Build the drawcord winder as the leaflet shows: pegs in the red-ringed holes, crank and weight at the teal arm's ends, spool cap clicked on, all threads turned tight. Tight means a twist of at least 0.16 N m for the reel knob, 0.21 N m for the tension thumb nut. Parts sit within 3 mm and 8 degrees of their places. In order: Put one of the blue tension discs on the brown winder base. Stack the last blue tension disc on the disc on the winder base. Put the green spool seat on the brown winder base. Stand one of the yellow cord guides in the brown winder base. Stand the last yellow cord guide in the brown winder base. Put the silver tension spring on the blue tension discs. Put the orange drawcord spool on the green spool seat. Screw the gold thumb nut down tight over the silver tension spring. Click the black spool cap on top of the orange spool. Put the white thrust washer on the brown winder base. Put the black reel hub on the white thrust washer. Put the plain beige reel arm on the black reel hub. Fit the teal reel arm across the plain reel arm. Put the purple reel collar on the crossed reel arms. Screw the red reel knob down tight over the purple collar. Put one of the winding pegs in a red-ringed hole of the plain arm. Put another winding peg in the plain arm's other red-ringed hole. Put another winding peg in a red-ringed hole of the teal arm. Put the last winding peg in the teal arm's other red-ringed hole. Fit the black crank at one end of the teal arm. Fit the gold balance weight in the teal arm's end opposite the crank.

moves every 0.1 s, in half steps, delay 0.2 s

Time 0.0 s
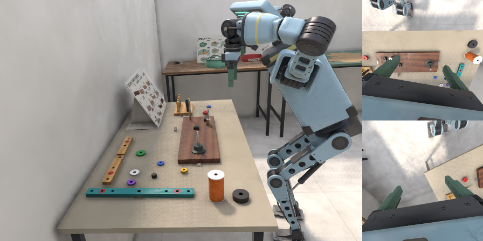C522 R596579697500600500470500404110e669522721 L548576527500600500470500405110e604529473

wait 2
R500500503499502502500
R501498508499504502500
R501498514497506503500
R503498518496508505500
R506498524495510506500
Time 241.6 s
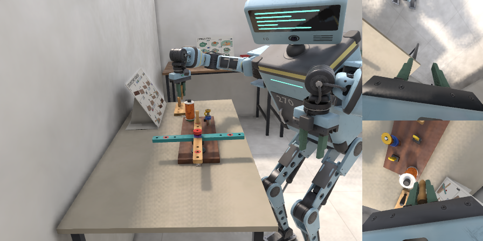C522 R493610591500600501421501439017e539576651 L586604422500600499544500410048e654571394

R514494381e440496426
R511492381e442492417
R511498381
R511502381
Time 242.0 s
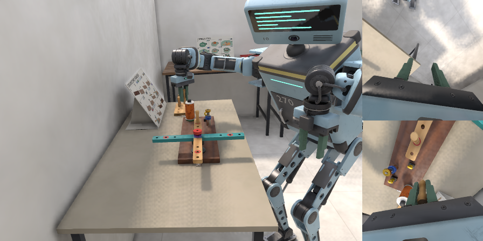C522 R497608564500600501421500439017e525574634 L586604422500600499544500410048e654571394

R512502380
R512504380e466480401
R511504381e474472400
R510506383e481484398
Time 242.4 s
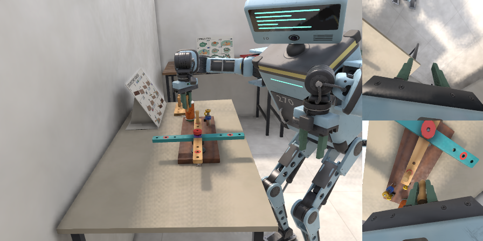C522 R500609538500600501421500439017e516572612 L586604422500600499544500410048e654572394

R510510383e488494396
R511514381
R511516381
R510522383
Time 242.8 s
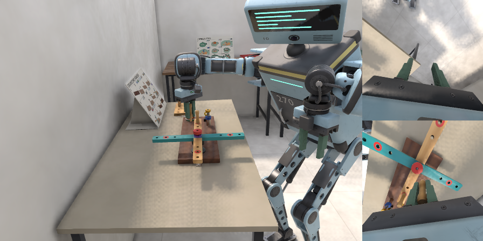C522 R503611512500600501421500439017e514569588 L586604422500600499544500410048e654572394

R510528386
R508532397
R506538421
R503540450
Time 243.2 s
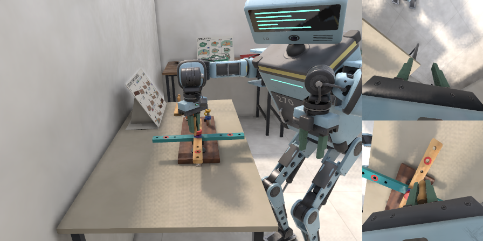C522 R506616487500600501421501438017e518571563 L586604422500600499544500410048e654572394

R500536479
R497526495
R498516499
R500508500
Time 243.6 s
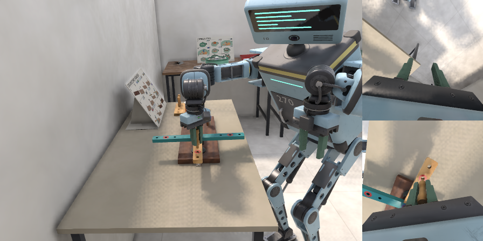C522 R507624480500600500421500438017e521575557 L586604422500600499544500410048e654572394

hold
hold
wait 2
R500500500
hold
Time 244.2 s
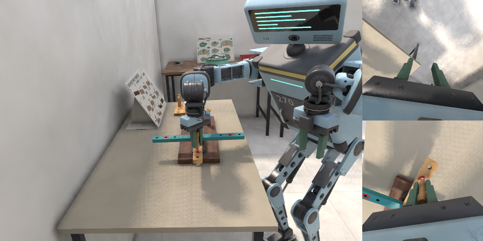C522 R507625480500600500421500438017e521575557 L586604422500600499544500410048e654572394

hold
R500502500
R500504500
R500506500
R500508500
R500510500
R500512500
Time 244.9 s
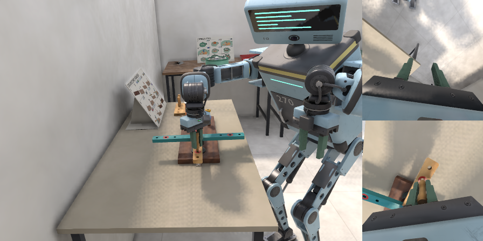C522 R507626480500600500421500438017e520576557 L586604422500600499544500410048e654572394

R500512500
R500510500
R500510500
R500510500
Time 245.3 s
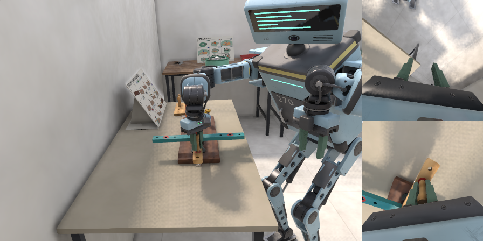C522 R507629480500600500421500438017e520577557 L586604422500600499544500410048e654572394

R500508500
hold
hold
hold
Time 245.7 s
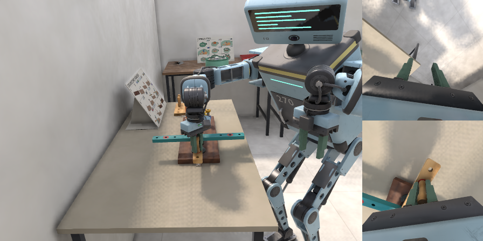C522 R507630480500600500421500438017e520578557 L586604422500600499544500410048e654572394

R500500500500502500525
hold
R500500500500500500500
hold
hold
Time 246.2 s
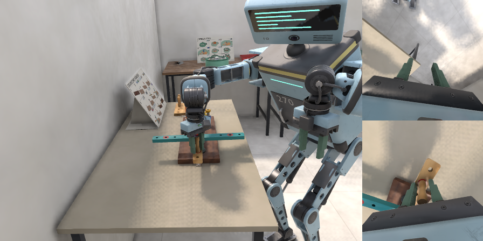C522 R507630480500600500421500439042e520578557 L586604422500600499544500410048e654572394

hold
R500484500
R500458500
R501436498
R502426501
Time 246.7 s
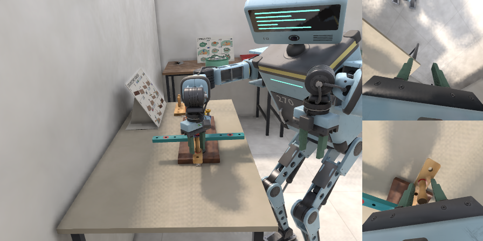C522 R507628480500600500421500439042e520576557 L586604422500600499544500410048e654572394

R499430517
R498444543
R494458576500502500500
R490466602
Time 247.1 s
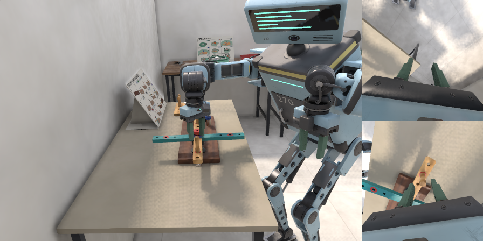C522 R507613482499600500421500439042e519569560 L586604422500600500544500410048e654572394

R489474616500502497500
R489480622501504498500
R489484622501504498500e495482621
R491488623501504498500e508472621
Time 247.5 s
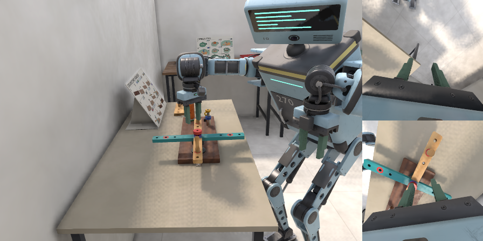C522 R504606505500600500420499440042e514567584 L586604422500600500544500410048e654572394

R491490623
R489494622501502498500
R488496623501504498500
R490498624
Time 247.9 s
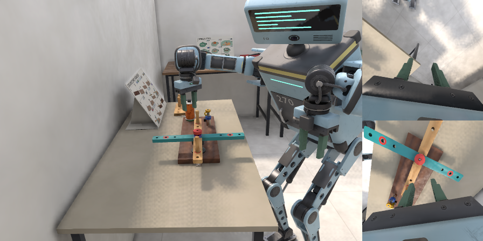C522 R501603532499600500418500442042e516565610 L586604422500600500544500410048e654572394

R490500624500504500500
R488502623
R488502623501502498500
R489504622501504498500e558510580
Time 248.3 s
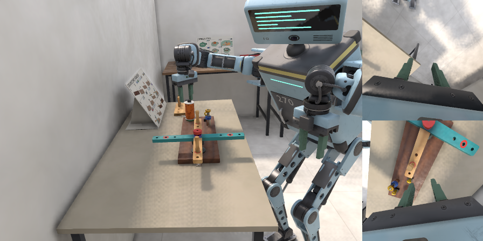C522 R498602559500600500417499445042e525568633 L586604422500600500544500410048e654572394

R489508622e562510575
R489510622500504500500e563514568
R491512620e562514560
R489514622503502500500
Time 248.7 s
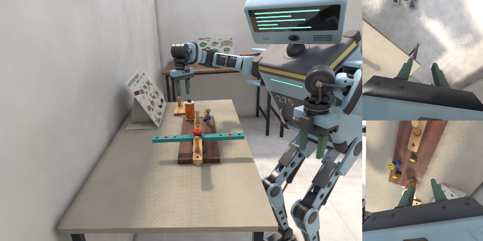C522 R495604587500600500416500446042e539571650 L586604422500600500544500410048e654572394

R489516622503504500500
R491518620
R489522619500504500500
R488528620502504501500
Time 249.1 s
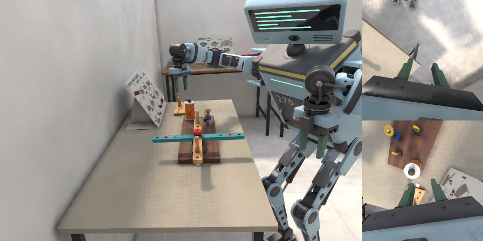C522 R492607613501600501414501449042e552574661 L586604422500600500544500410048e654572394

R489532619
R489536616502504501500
R490544612
R490554609502504501500e518506510
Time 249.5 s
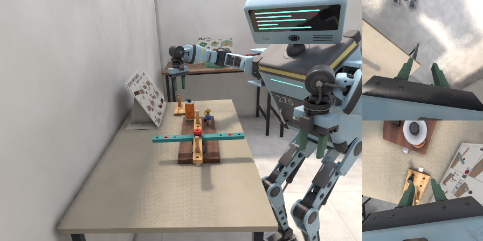C522 R489613640501600501413501450042e561575666 L586604422500600500544500410048e654572394

R490568599e510508506
R492580582e503506503
R494588560502502501500e497504500
R496594530e493504499
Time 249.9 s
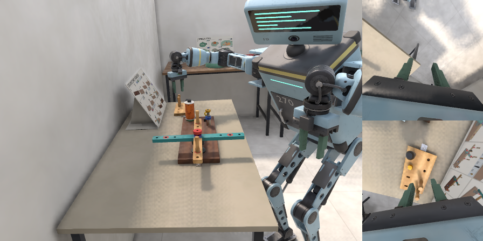C522 R486627663501600501412501452042e564576667 L586604422500600500544500410048e654572394

R497584510e491504495
R499562502e491504495
R498538499e493502496
R498520499e497502497
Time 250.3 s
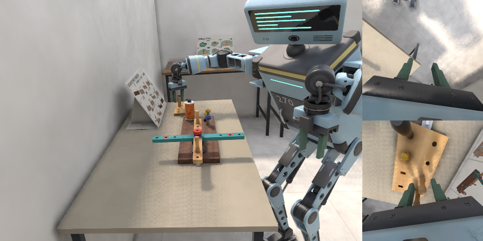C522 R486645669501600501412502453042e562577666 L586604422500600499544500410048e654572394

hold
R500502500
hold
hold
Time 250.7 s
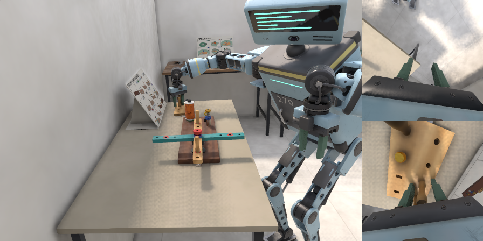C522 R485650669501600501412501453042e561577666 L586604422500600499544500410048e654572394

R500500500500500500460
R500500500500500500460
R500500500500500500461
hold
hold
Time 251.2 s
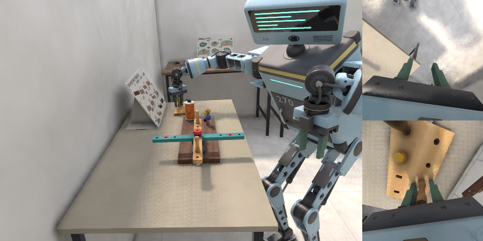C522 R486650669501600501412501453018e561577666 L586604422500600499544500410048e654572394

hold
R500484497
R501458498
R505432491
